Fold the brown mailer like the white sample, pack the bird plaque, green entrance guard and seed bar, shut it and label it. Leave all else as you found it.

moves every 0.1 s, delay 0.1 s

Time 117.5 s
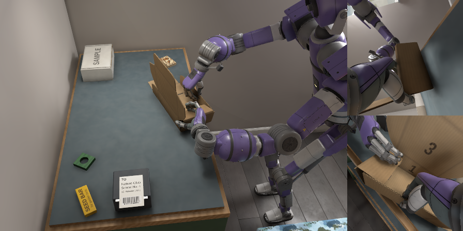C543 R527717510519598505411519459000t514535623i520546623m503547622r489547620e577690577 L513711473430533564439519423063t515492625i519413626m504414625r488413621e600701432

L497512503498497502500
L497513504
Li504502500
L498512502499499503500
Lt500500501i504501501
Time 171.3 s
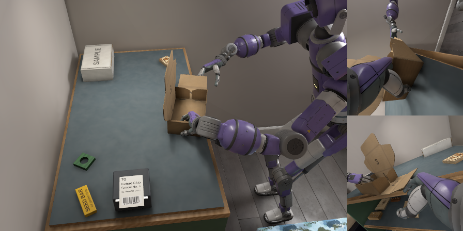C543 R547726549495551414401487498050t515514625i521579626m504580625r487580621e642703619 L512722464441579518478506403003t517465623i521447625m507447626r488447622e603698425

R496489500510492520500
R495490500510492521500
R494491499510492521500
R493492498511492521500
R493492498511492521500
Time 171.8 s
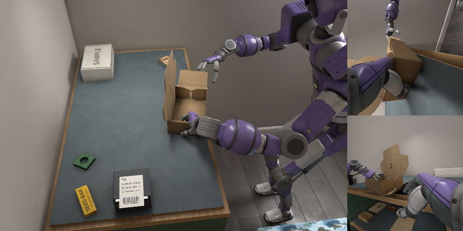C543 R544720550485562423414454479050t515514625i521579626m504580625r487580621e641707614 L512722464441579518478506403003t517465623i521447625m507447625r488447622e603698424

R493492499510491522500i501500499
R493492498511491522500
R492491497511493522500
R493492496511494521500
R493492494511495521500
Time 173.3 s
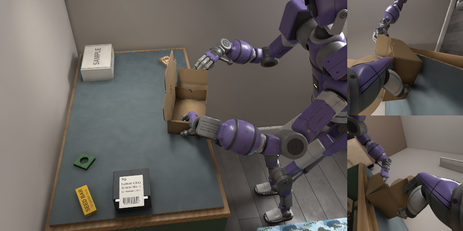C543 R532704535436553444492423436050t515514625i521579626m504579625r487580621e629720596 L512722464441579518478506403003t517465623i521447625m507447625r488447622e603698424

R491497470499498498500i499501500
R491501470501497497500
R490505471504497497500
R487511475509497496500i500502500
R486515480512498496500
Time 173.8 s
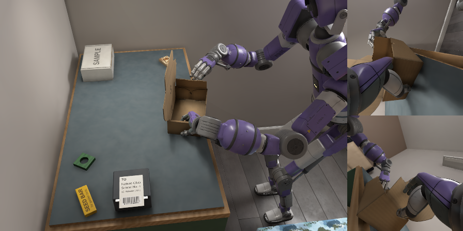C543 R528702519441555441492423437049t515514625i520577625m504579625r487580621e619720590 L512722464441579518478506403003t517465623i521447625m507447625r488447622e603698424

R487514489512499496500i501503500
R490511494510499497500
hold
R497504498t501505500i500497500m500499500r500495500
Rt501509499i500495500m500498499
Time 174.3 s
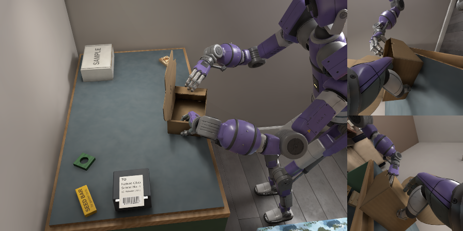C543 R523708514445568451490436424054t514512625i521582625m504579625r487580621e609716590 L512722464441579518478506403003t517465623i521447625m507447625r488447622e603698425

hold
hold
R498502498
hold
R498502497502499500500
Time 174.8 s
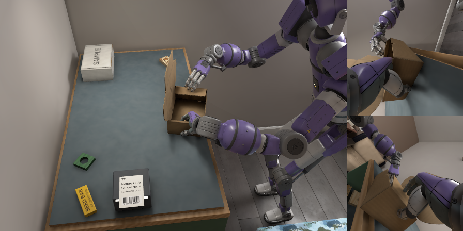C543 R523708514445568451489436424050t514514624i521580625m504578624r487575621e609716590 L512722464441579518478506403003t517465623i521447625m507447625r488447622e603698424

R498503496504499499500
R497503496508500498500
R496504495512500498500
R496505494514500498500
R496506494515500498500
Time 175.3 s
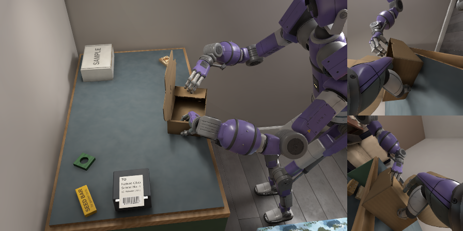C543 R522709514447574459489446417048t514515624i521579625m504578624r487575621e605713590 L512722464441579518478506403003t517465623i521447625m507447625r488447622e603698424

R495507495516500498500
R495509496516500497500
R495511497515500496500
R496512499513499496500
R496513500510499497500t501506500i500496500m500497501r500498500
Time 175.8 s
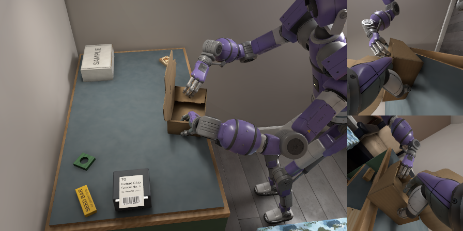C543 R521712513451585483486473405046t514516624i521578625m504578624r487575621e596707588 L512722464441579518479506403003t517465623i521447625m507447625r488447622e603698424

R496515502506499498500r500497500
R497515502503500498500t500505500i500495500m500497500r500497500
R497516503503500497500t500506500i500495500m500497500r500497500
R498514502r500497500
R498511501502499498500t500506499i500494499m500497499r500497500
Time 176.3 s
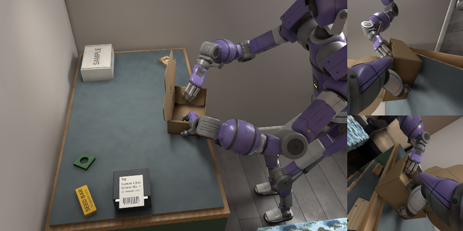C543 R520719514454589492486484402038t515522624i521575625m504574625r487572621e593706587 L512722464441579518479506403003t517465623i521447625m507447625r488447622e603698424

R498507500t501507499i500493499m500496499r500496500
R498504500t501508499i500493499m500496500
Rt501509498m500497500
R499502499t501511498i500494499m500497500r500498500
Rt501512498i500494499m500497500r500498500
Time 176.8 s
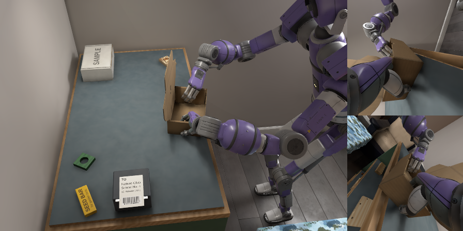C543 R520721515456589494487486402028t514526624i521569625m504568625r487567621e593706587 L512722464441579518478506403003t517465623i521447625m507447625r488447622e603698424

Rt502512497i500493498m500497499r500498500
Rt502514497i500493499m500496499r500498500
Rt502516496i500492498m500496499r500498500
Rt502517495
Rt502518495i499492498
Rt502519495i499491498m500496499
Rt503520494
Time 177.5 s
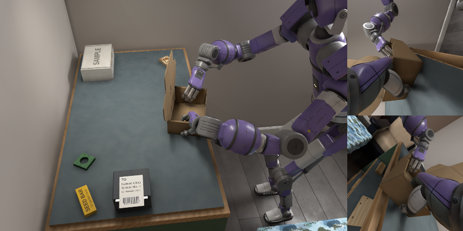C543 R520721515456590494486487402023t514528624i521566625m504565624r487564622e593706587 L512722464441579518478506403003t517465623i521447625m507447625r488447622e603698424

R499501499497500500500t503521493i500490497
R499501500494500500500t503522493m501496498
R499501501490500501500t503523493i500489497m501495498
R499500502487499502500t503523492r501496499
R500500503485499502500t504523492i499488496m500494498
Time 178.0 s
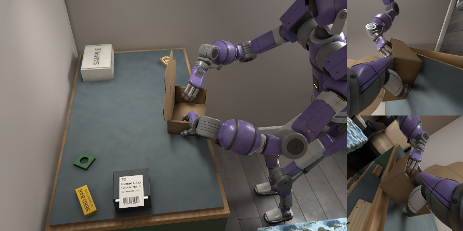C543 R520721516455588485487477404021t514530623i521565625m505565625r487565622e596707589 L512722464441579518478506403003t517465623i521447625m507447625r488447622e603698424

R499500504485500502500t504523492r501494498
R499499504486500502500t505524492i499487496m500492497r500493497
R499499504489500501500t505524491r500491497
R498500502493501501500i500488496m500492496
R498500501496501501500t506526490i500486495m500489496r501490497
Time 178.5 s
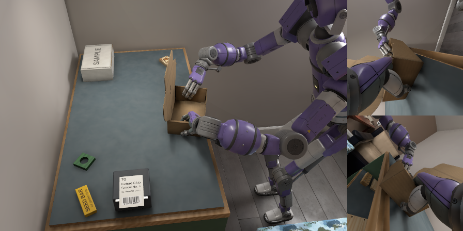C543 R520721517453581466488456411014t513534622i521562624m504564625r487566622e603711592 L512722464441579518478506403003t517465623i521447625m507447625r488447622e603698424

Rt506527489r501490496
Rt506528488
Rt506529487
Rt507530486
hold
Rt507532485i499487495m500491496r500491496
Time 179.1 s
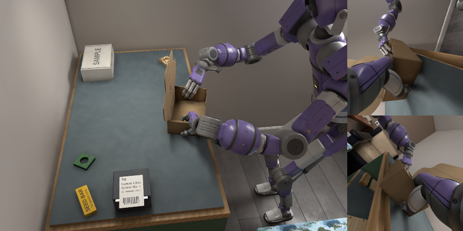C543 R520721517452581465488455412011t514534623i521559623m504561624r488564622e604712592 L512722464441579518478506403003t517465623i521447625m507447625r488447622e603698424

Rt506526489i499490496m500492497r500492497
R499499499500500500500t502510497i500496499m500497499r500497499
R499499499504500500500t500499500i500501500m500501500r500501500
R499500497508499499500t500499500i500502500m500502500r500502500
R498502496512499498500t500499500i500502500m500502500r500502500
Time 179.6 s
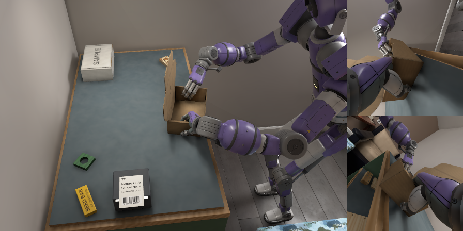C543 R520721517453583470488460409014t514532623i521560624m504562625r488565622e603711592 L512722464441579518478506403003t517465623i521447625m507447625r488447622e603698424

R498502495515500498500t500499500i500503500m500503500r500503500
R499503495516500498500t500498499i500502500
R499503496513500498500i500501500
R498502497509500498500i500499500
hold
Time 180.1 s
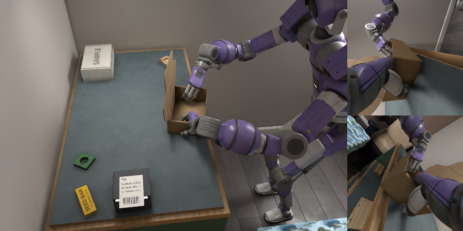C543 R520722516456589491487484402020t513529622i521562624m504565625r488568622e595706589 L512722464441579518478506403003t517465623i521447625m507447625r488447622e603698424

Rt500501500
R499501500500500500500
hold
R499501499
Rt500501500
Rt502495502i500503502m500499501r500497500
Ri500501502m500496501r500494500
Ri500499501
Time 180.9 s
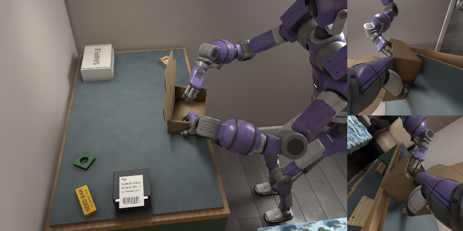C543 R520722516456590493487486402023t514526624i521563625m504565625r488566622e594705588 L512722464441579518478506403003t517465623i521447625m507447625r488447622e603698424

Ri500495500m500495500r500494500
Ri500495500m500494500r500494500
Ri500495500m500494500r500494500
Ri500495500m500494500r500494500
Ri500495500r500494500
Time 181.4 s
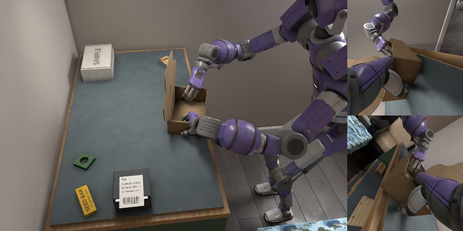C543 R520722516456590493487486402018t515524624i521557626m504557626r487557622e594705588 L512722464441579518478506403003t517465623i521447625m507447625r488447622e603698424

Ri500494500m500500499r500499499
Rt500506499i499497499m500497498r500497499
Rt501519496i499491496m500494497r501496498
Rt503532489i498483491m501489495r501495498
Rt505540481i498477487m501486493r501493497
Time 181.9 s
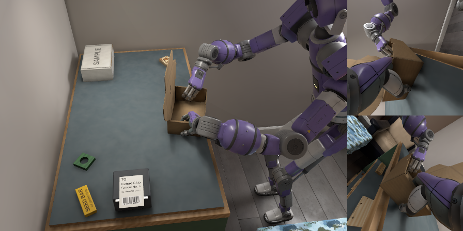C543 R520722516456590493487486402010t515529624i521553625m504554625r487554622e594705588 L512722464441579518478506403003t517465623i521447625m507447625r488447622e603698424

Rm501488494
Rt505537481i500479489m501487494r501494497
Ri499480490
hold
R499500499498500500500
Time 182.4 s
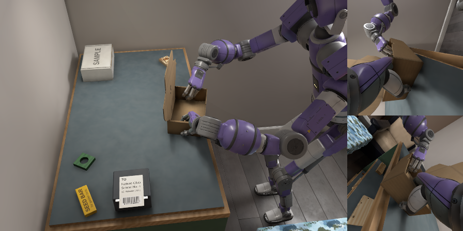C543 R520722516456590493487486402003t516532623i521550624m509551625r488553621e594705589 L512722464441579518478506403003t517465623i521447625m507447625r488447622e603698424

R499500500496500500500
R499500501492500501500
R499500502488501502500m497487492
R499499503485501502500
R499499503484500502500
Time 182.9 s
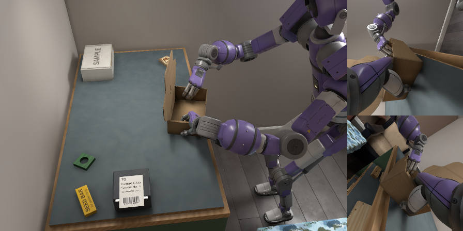C543 R520721517455587481487473405003t515532623i520550624m505552625r488555622e597707590 L512722464441579518478506403003t517465623i521447625m507447625r488447622e603698424

R498499504486500502500
R498498504488501502500t508537482i499481490m503486493r501490495
R498497504491501502500
hold
R499497504494499502500t510539481i499484492m503488492
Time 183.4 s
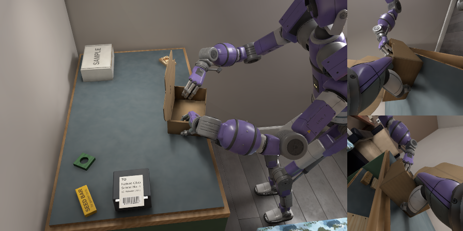C543 R520721517453582469486458410004t512531623i520549624m502551626r487556622e603711592 L512722464441579518479506402003t517465623i521447625m507447625r488447622e603699424

R499497503494498502500
hold
hold
R499499503496498503500t510536483i499486493
R499500503499499504500t509531487i499490495m503489493r502491496
R498502503503500506500t509526490i500492496m503490494
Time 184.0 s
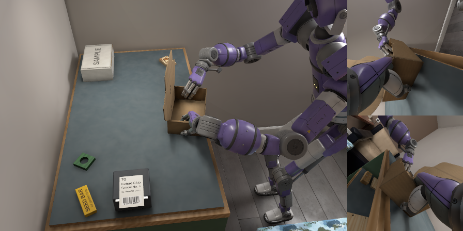C543 R520722517452582469486458410005t513531623i520549624m502552626r487556622e603711592 L512722464441579518479506402003t517465623i521447625m507447625r488447622e603699424

R498505502506500508500t508522492i501492497m502490494r501491496
R497508501508501508500t507519494i499493498
R496511501510502508500t506517496i499494498
R496512501511503508500t506515496
R495514501511503507500t506514496
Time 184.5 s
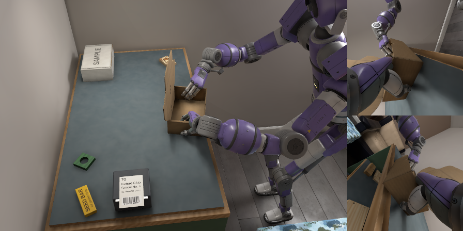C543 R519722517443580482488470405004t515533623i521551625m505553626r487557623e603711592 L512722464441579517479506402003t517465623i521447625m507447625r488447622e603698425

R494515502509503505500t505513496
R495516502508503504500t500514496i499491496m500492497r501495498
L500516498
hold
hold
